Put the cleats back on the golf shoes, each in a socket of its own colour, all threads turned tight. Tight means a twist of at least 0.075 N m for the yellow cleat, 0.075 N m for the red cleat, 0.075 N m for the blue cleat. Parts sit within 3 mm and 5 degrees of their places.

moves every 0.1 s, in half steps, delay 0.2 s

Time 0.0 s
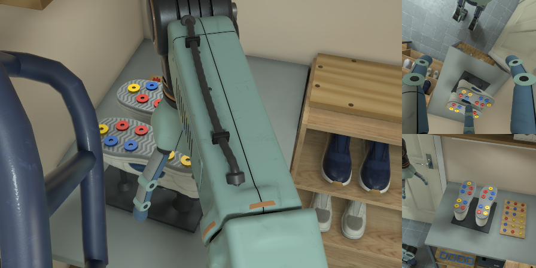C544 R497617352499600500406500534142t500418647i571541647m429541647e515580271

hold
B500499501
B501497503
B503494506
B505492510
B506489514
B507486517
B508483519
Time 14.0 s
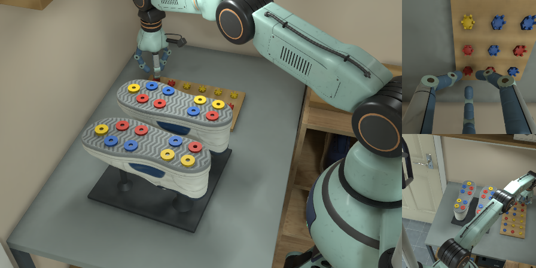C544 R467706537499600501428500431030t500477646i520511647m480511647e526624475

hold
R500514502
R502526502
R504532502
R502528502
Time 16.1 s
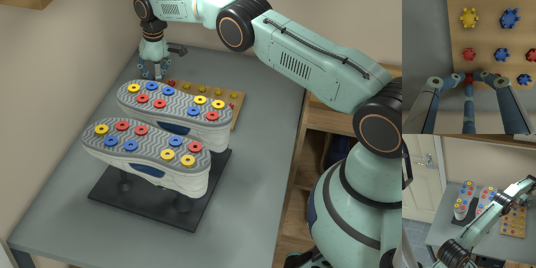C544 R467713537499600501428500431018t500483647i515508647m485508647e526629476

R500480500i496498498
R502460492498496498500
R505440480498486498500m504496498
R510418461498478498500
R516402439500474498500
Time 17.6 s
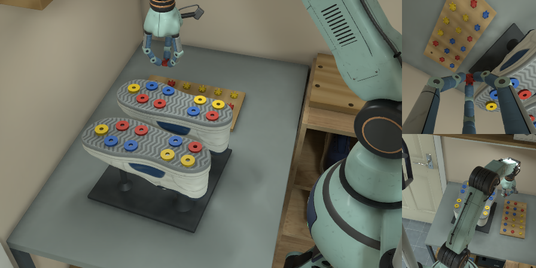C544 R482662485499600501493501400017t500485647i515509646m486509647e546562438

R533476374498458498500
R533486374498458498500
R533494374498460498500i497497499
R531502372498462498500
R531512374498464500500
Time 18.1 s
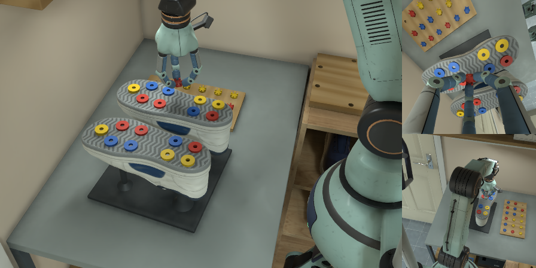C544 R490656454500600501528501404017t500485647i515509646m486509647e560551421

R529522382498468500500
R525526404498472498500
R516526433498474498500
R508518463498482500500
R503508486498492500500
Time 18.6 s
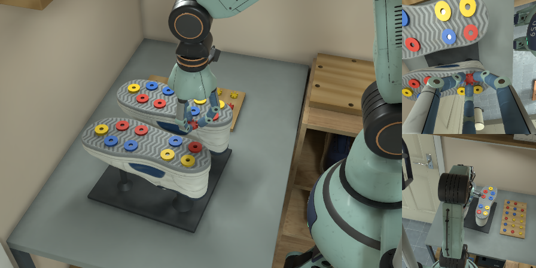C544 R498661425500600501555501417017t500484647i516509647m486509647e568548414

hold
hold
hold
R496514500t500506497i493496496m508495496
R494526500t500507497i493495496
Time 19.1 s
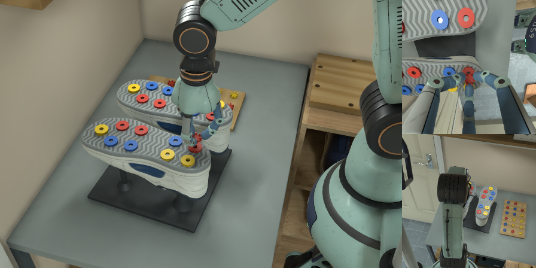C544 R499663422500600501560500420017t500484647i515509647m486509647e568548414

R496526500
R498516500500504500500m508495496
R500508500500520500500i493496497
R500502500500540502500
R500502500500572502500
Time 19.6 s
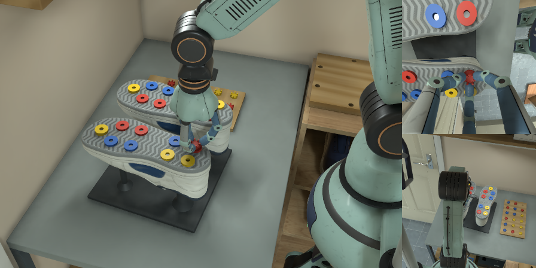C544 R498668422500600500552500414016t500485647i516508646m487509646e564549414

R500502500500602500500
R500502500500616500500
R500502500500616500500i491497496m506494497
R500502500498616500500
R500502498498618500500
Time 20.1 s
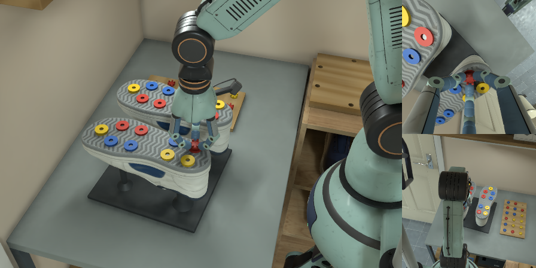C544 R499668422500600500459501409016t500485647i516508646m487508646e564549414

R500502498500618500500
R500502498500616500500
R500502498500614502500
R500502498500616502500
R500502498500614500500
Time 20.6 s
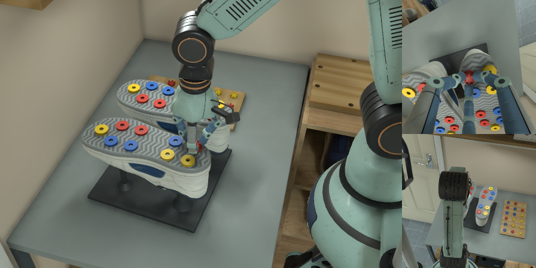C544 R499668422500600500401500483016t500484647i515508646m486508647e564549414

R498502498500610500500
R498502498500596500500
R498502498500578502500
R498502498500562502500
R498500498498550500500
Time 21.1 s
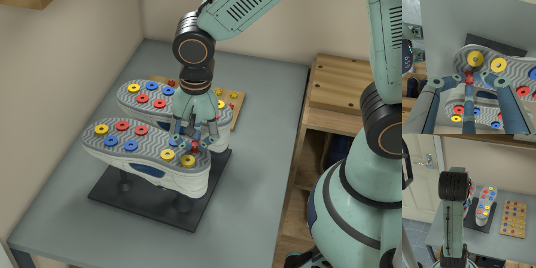C544 R499668422500600500428500569016t500485647i515507646m486509647e564549414

R498500498498544500500
R498502498500538500500i491499497m506492496
R498500498500528500500
R498500498500518500500
R500500500500500500500i490501497m505490496
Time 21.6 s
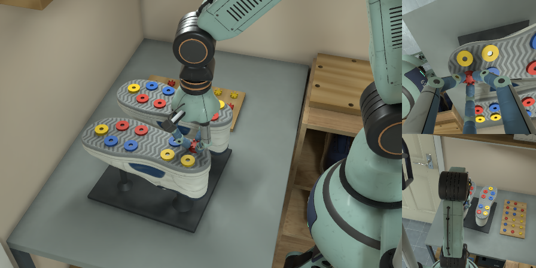C544 R499668422501600500459501591017t500485647i516507646m487511647e564549414

hold
R498500500500496500500
hold
hold
Ri492499497m506493496
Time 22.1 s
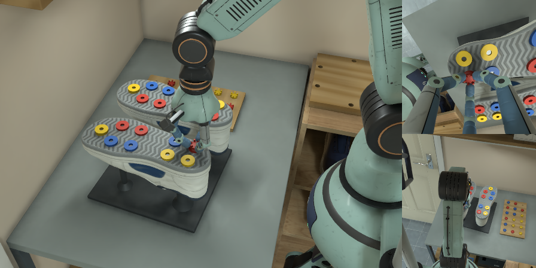C544 R499668422501600500458501591017t500485647i516507646m487510647e564549414

R500496500t500503499i496501499m502496499
R500484500t500499500i501500500m499500500
R498472502500498500500t500497500i502501500m498501500
R493466520500488500500t500495500i504502500m496502500
R487468545500478500500t500493500i504503500m494503500
R472468578500468500500i503503500m495502500
R464468602500462500500i501502500m497500500
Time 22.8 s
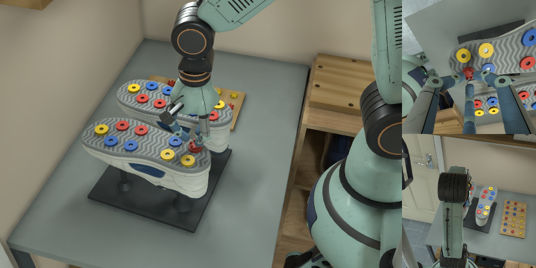C544 R498661426500600500450501587025t500480647i519509647m483512647e566548415

R459474617502458500500
R459484621502456500500i500501500
R459494625502452500500
R457502625502448500500
R457512623502446500500
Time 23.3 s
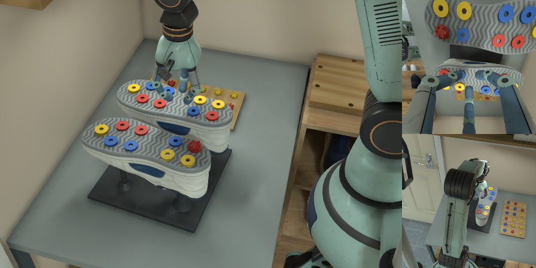C544 R487655457500600499420501560030t500477647i520511647m480512647e556553424

R459522621502444500500
R459534621502442500500
R461544614502442500500
R462556610502444500500
R462568606502444502500
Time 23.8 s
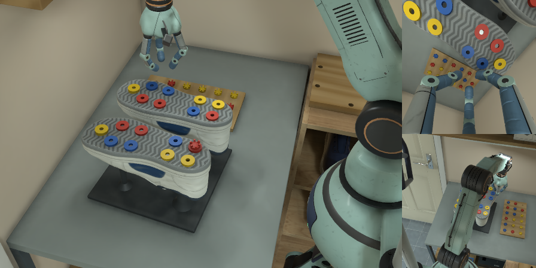C544 R477661486501600499402501518030t500477647i520511647m480512647e540567443

R466580598502444502500
R467590588502446502500
R470600578502450502500
R476608566500454502500
R483610551500456500500
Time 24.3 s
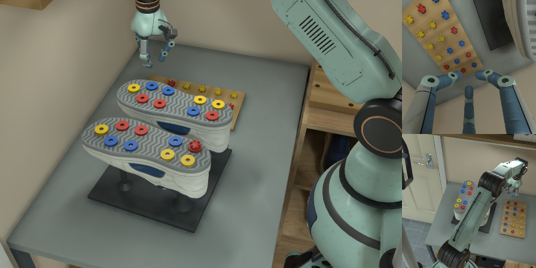C544 R466683515500600500407500463030t500477647i520511647m480512647e528593461

R486606535502460500500
R491584519502464502500
R494556506502472502500
R498528502502484502500
hold
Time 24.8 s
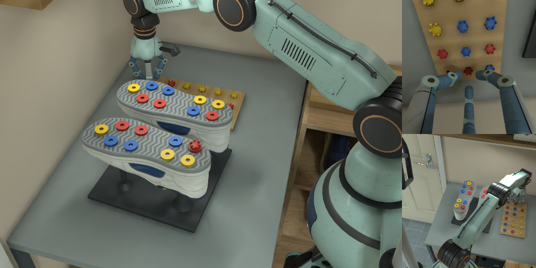C544 R463707524500600500426500433030t500477647i520511647m480512647e523614469

hold
hold
R498516500500498500500
R498528500
R498528500500498498500
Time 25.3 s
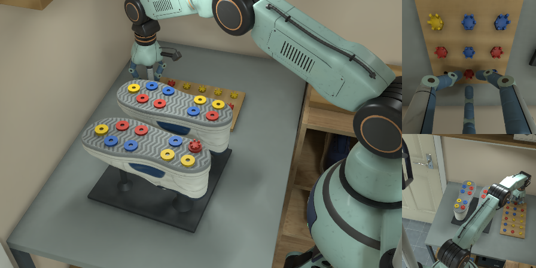C544 R463709524499600500428500431030t500477647i520511647m480512647e523616469

R500520498
hold
Rm499500500
R500504500
hold
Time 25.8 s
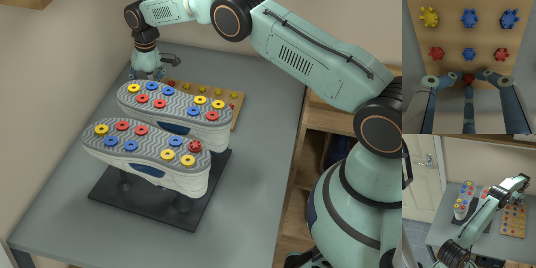C544 R463714524500600500429500430030t500477647i520511646m480511646e522619469

Rt500505500i496498500m504498500
hold
Rt500506500
Rt500506500i496498500m504498500
Rt500506500i496498500m504498500
Rt500506500m504498500
Rt500502499i499499499m501499499
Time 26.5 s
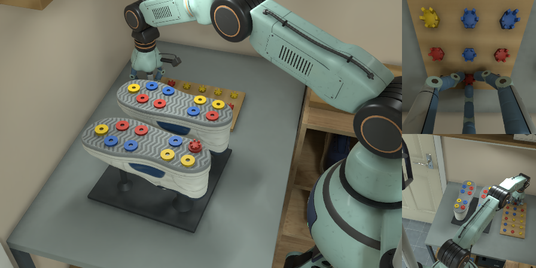C544 R463713524500600500429500430020t500483647i516509647m484509647e522619469

Rt500504498i496497498m504497498
R498502498
R498490498i496498498
R500472496t500504498
R507440484500496500500
R516416467500488500500
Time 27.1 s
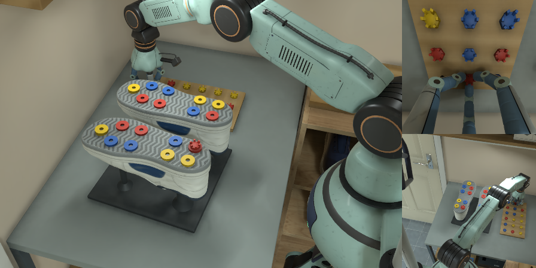C544 R463712524501600500429501430018t500485647i515509647m485509647e523616469

R523398449500482500500
R530392436500480500500
R532392430500476500500
R532392426498470498500
R525394420498466498500
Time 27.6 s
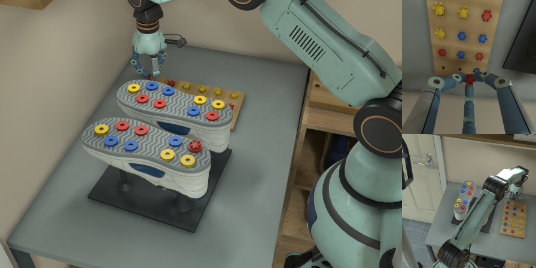C544 R470685510499600501441501419017t500485647i515509646m485509647e530587458

R517404413498462498500
R500420400498456498500
R483440387498452498500
R469464380500448498500
R461482376500446498500
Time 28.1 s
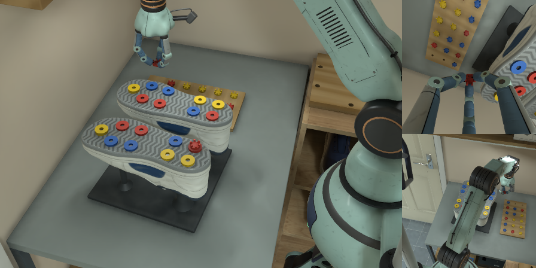C544 R473663488499600501471501404017t500485647i515509646m485509647e540566440

R459494372498444498500
R459500374498444500500
R461506380498444500500
R466510390498444500500
R477516419498452500500
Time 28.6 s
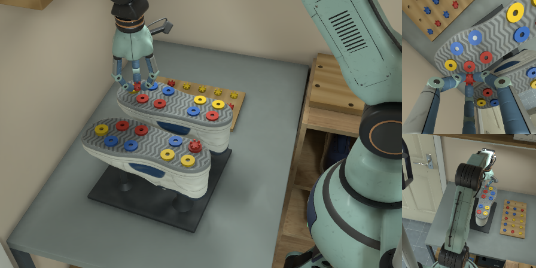C544 R463659454500600501522501402017t500485647i515509646m485509647e538563426

R485518449498460500500
R493512476498476500500
hold
hold
hold
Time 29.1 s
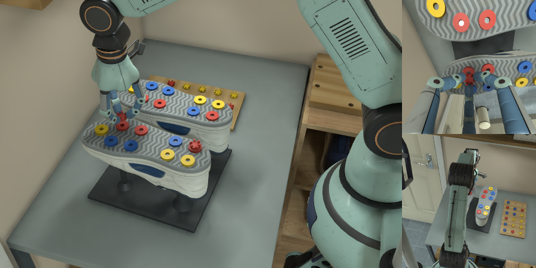C544 R458663438500600500554500416017t500485647i515509646m485509647e535564422

hold
R500514502t500504498i495497498m506496497
R498526504t500506498i493496497m508495496
R498524504t500506497m509495495
R498516502500504500500t500504498i495497498m506496497
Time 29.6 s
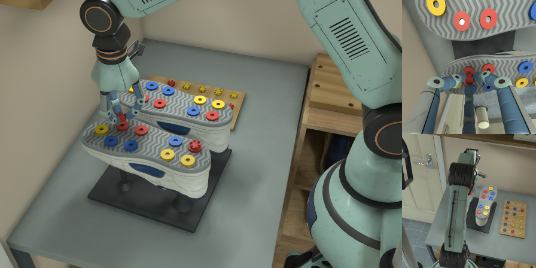C544 R458665438500600500554500416017t500485647i515509646m486509647e534565422

R500508500502520500500
R500502500502540500500
R502502500500574500500t500505498i494497497
R502502500500602502500i495498498
R502502500500614502500i495497498
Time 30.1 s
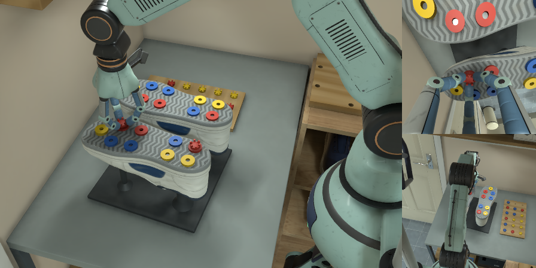C544 R458667438500600501534501406017t500485647i515508646m486509646e533566422

R502502500500618500500i494497497m507496496
R502502500500616500500t500506498i493496497m508495496
R502502500500616500500
R502500500500618502500
R500500500500616502500
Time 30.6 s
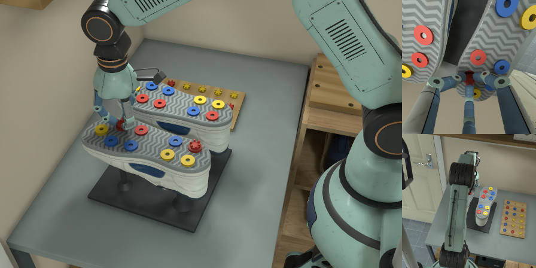C544 R458668438500600501434501425017t500485647i515508646m486509646e534566422

R500502498498616500500i492496497
R500502498498616500500
R500502500500612500500
R500500498500606500500
R500500498500594500500
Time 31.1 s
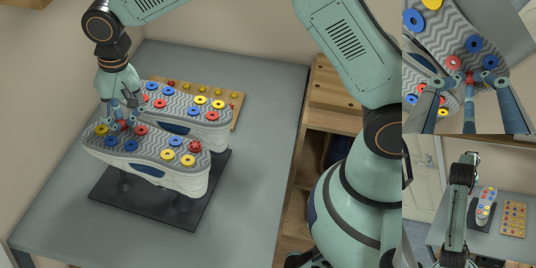C544 R458668438501600500403501524017t500485647i515508647m486509646e533566422

R500502500500578502500
R500502500500564502500
R500500500500552500500i491498496m506493496
R498500500500544500500
R498502500500538500500i490500496m505491496
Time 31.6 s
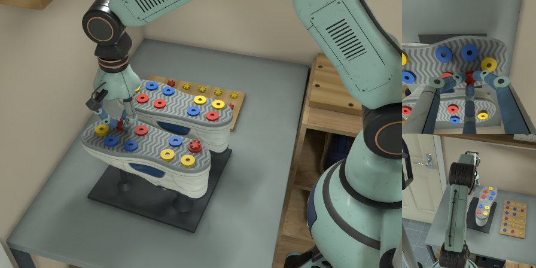C544 R458668438500600499449501586017t500485647i516507647m487510646e534566422

R498500500500536500500
R498500500500536500500
R498500500500528500500
R500500500500496500500i489502496m504490496
hold
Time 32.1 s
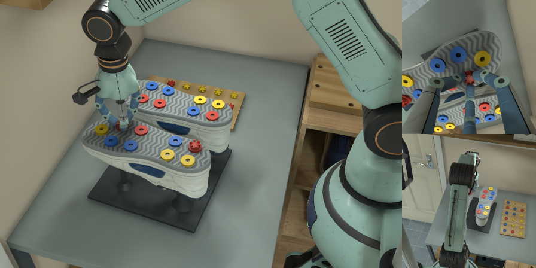C544 R458668438500600499479501598017t500485647i517506647m488511646e533566422

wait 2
R500500500500502500500
Ri492499497m504491497
Rt500502499i496501499m501496499
R500498500t500499500i501500500m499500500
R500488500t500497500i502502500m497501500
R500474502500500500500t500495500i504503500m496502500
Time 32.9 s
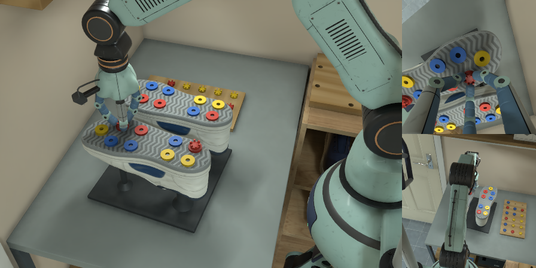C544 R458668438500600499474501596019t500484647i517507647m486511647e534566422

R503464520500488500500t500492500i505504500m494503500
R507460544500472500500t500494499i502503500m496501500
R513468579500458500500t500497499
R520480611500450498500m499499500
R527492625502444498500
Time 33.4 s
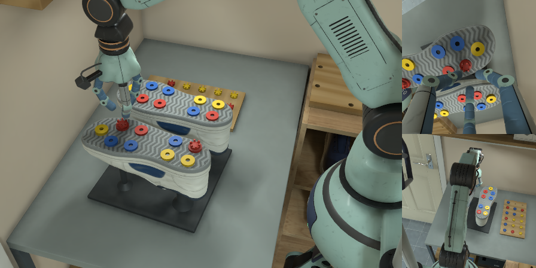C544 R460659447500600499456501590031t500476647i521511647m481513646e537564426

R529498629502436500500
R531504628502432500500
R531510628502428500500
R523528623500428500500
R513548617500426500500
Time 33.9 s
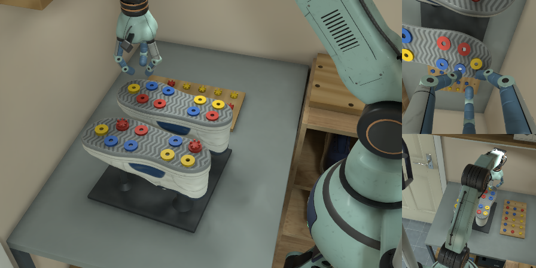C544 R468660485500600500410500544031t500476646i520511647m480512646e537568440

R496576598502424500500
R480596575502426500500
R471614554502428500500
R466620538502430502500
R467622526502434502500
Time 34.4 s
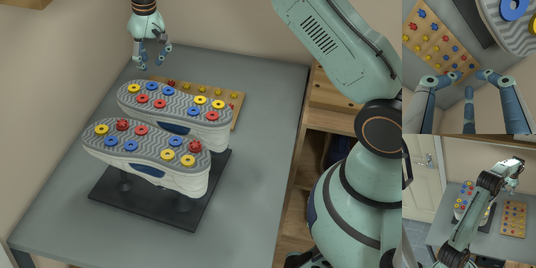C544 R466680506500600499401500483031t500476646i520511647m480512646e529587456

R473614516502442502500
R480592505502448502500
R490566501502454502500
R496534498502472500500
R500512498500490500500
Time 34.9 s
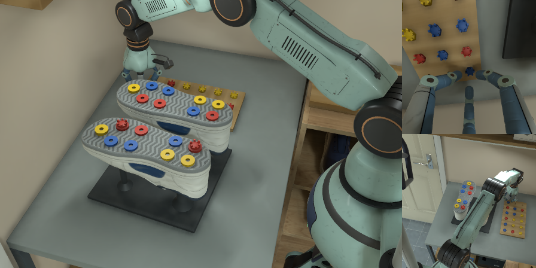C544 R460707511500600500423500436031t500476646i520511647m480512646e521607462

R498500498
hold
hold
hold
R500514498
R500528498500498500500
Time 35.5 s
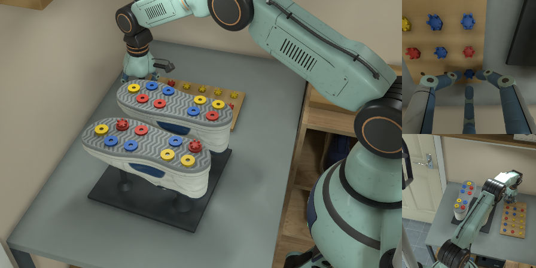C544 R459709511499600500426500433031t500476646i520511647m480512646e521608462

R500528500
R500518500
R500508500502500500500
hold
Ri500501500
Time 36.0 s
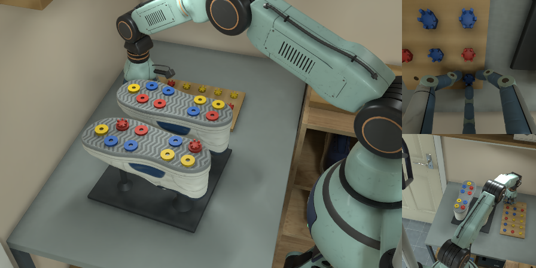C544 R459714510500600501427500432030t500476646i520511646m480512646e520610463

hold
Rt500504500i496499500m504497500
hold
Rt500504500
Rt500504500i496498500m504497500
Rt500504500m504498500
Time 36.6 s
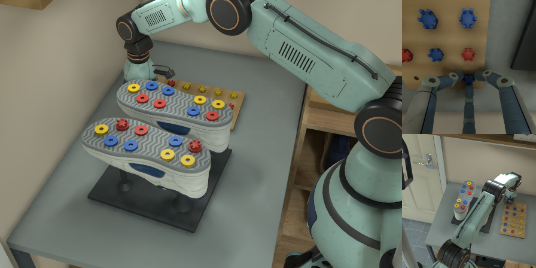C544 R459714510500600501427500432023t500481646i518510646m484509646e520610463

Rt500504500i496498500m504498500
Rt500499500i496497500m500499500
Rt500499500i496497500m499500500
Rt500503498i497498498m504497498
Rt500505499
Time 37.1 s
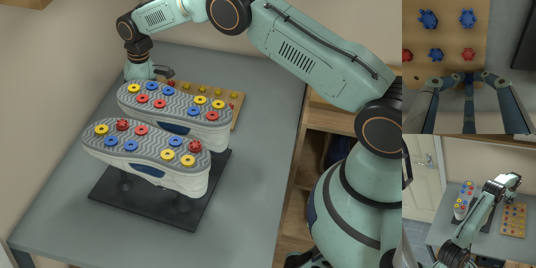C544 R459713510500600501427500432019t500481647i515509647m485508647e520610463

R500502500i499499499
R500488500t500504499i498499499
R500470500
R504438498500494500500
R508410492500488498500
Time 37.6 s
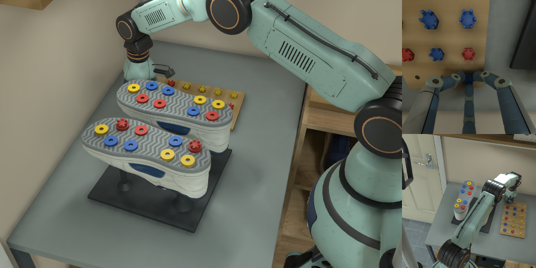C544 R459711511500600501427500432018t500483647i515509646m486509647e520608462

R515390483500482498500
R524384473498480500500
R534382462498476500500
R539388452500472498500
R542400435500468498500
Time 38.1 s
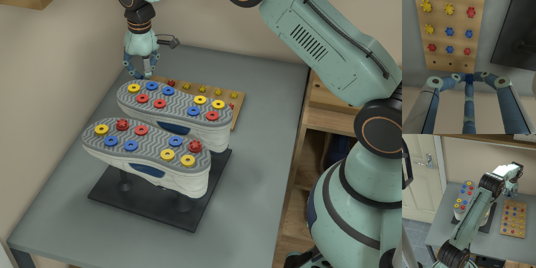C544 R465682505499600501439500420018t500483647i515509646m486509647e528586455

R541410419498464498500
R536428404498460498500
R526446388500456498500
R509466377500452498500
R491482372498450498500
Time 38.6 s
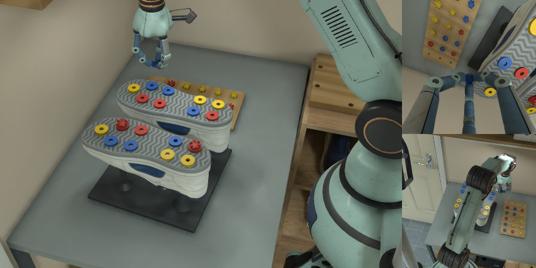C544 R475660482499600501470501405018t500483647i515509646m486509647e542564438

R473494375498448498500
R461502378498446498500
R449508381498446498500
R441512385498446500500
R440512395498448500500
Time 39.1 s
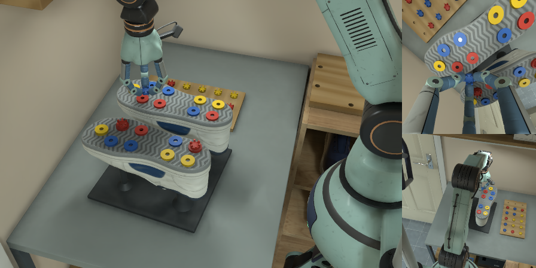C544 R467658448500600501519501402018t500483647i515509646m486509647e542560424

R440512405498450500500
R452514431500456500500
R468516458500464500500
R485510483498478502500
R496502496498492502500
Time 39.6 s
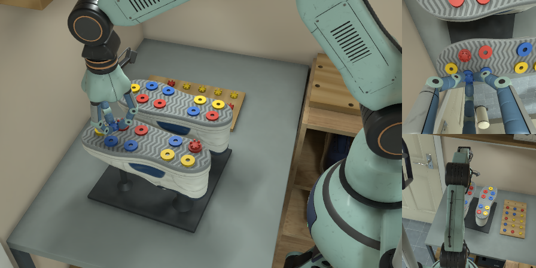C544 R454662426501600501559501419018t500483647i515509646m486509647e533565417

hold
hold
R500516500t500504498i495498498m505495498
R498530500t500506497i493497497m507494496
R498528500i493496497
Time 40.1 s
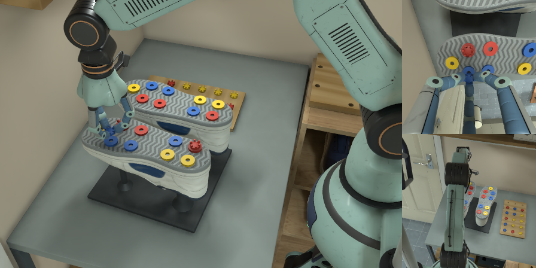C544 R454663426500600500562500421018t500483647i515509646m486509647e532566417

R500518500500504500500
R500508500500520500500
R500502500500540500500
R500502500500574500500
R500502500500602500500
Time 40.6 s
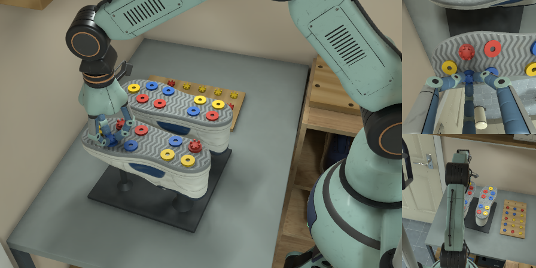C544 R453668426500600500542500409017t500484646i515508646m487508646e531567417

R500502500500612500500
R500502502500614500500
R500502502500616500500
R500502500500616502500
R502502500500618502500
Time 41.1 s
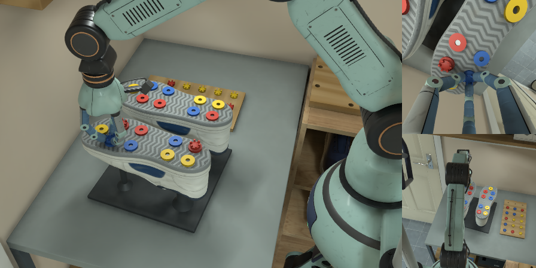C544 R453668426501600500442501418017t500484646i515508646m487508646e530568418

R502502500500618500500
R500502500498618500500
R500502500500616500500
R502502500500612500500
R502502500500606500500
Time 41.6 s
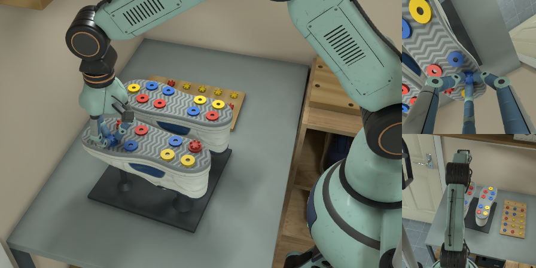C544 R453668426501600500401501514017t500484646i514509646m487508646e531567418

R502502500500594502500
R502502500500578502500
R500502498500564500500
R500502498500552500500
R500502498500544500500
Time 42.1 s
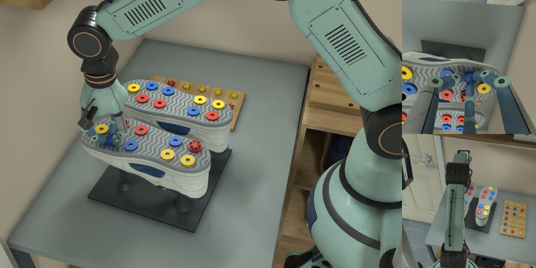C544 R454668426500600500434500575017t500484646i516507646m488510646e531567418

R500500498500538500500i492499497m505491497
R500500498500526500500
R500502500500516500500i491501497m504490497
R500502500500514500500
R500500500500496500500
